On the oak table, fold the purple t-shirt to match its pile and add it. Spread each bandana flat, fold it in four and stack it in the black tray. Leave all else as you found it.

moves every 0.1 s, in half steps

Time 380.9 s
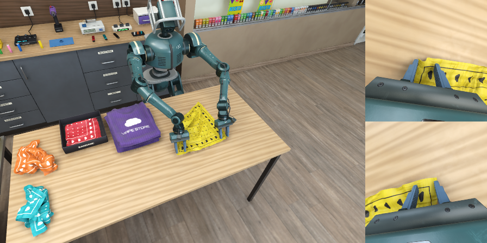C547 R518780449514591462404504473040e451704510 L589780482517591462410499457040e584712574

L503506501502500499500
hold
R500506500500500500497 L503506501502500499496
hold
hold
hold
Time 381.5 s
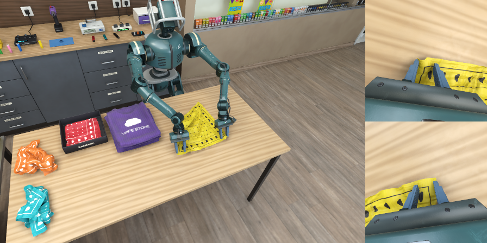C547 R518780449514591461404503473037e451704510 L589780482517591463409500458036e584712574

R500504500502500499496 L501506502502500499496
hold
hold
hold
R500506500500500500496 L503506501502500499496
hold
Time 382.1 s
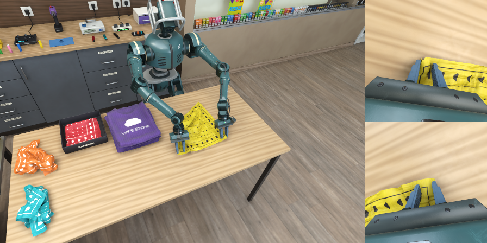C547 R518780449514591461404504473029e451704510 L589780482517591463409500458029e584712574

hold
hold
R501504502503500501496 L503506501500500500497
hold
R500504500500500500500
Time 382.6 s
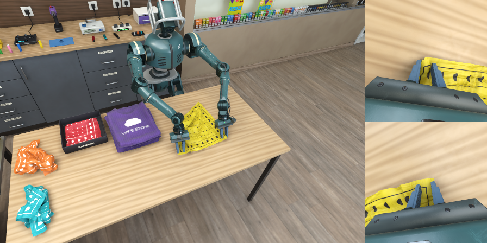C547 R518780449514591462404503473025e452704510 L589780482517591463409499458026e584712574

hold
R500504500500500500496 L501506502502500499496
hold
hold
hold
R500504500502500499497 L503506501502500499496
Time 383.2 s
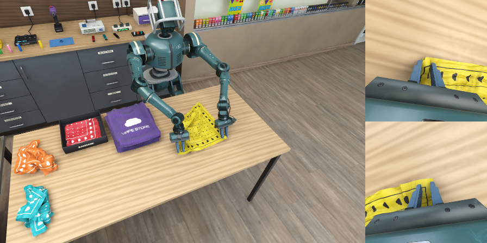C547 R518780449514591462404503473019e451704510 L589780482517591463409499458019e584712574

R500504500502500499497
hold
R500504500500500500500
R500504500500500500496 L501506502500500500496
hold
hold
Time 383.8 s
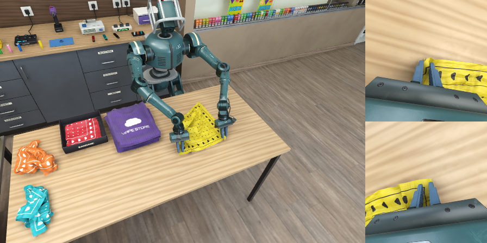C547 R518780449514591462404504473015e451704510 L589780482517591462409499458014e585712575

hold
R500504500500500500496 L503506501502500499496
hold
hold
hold
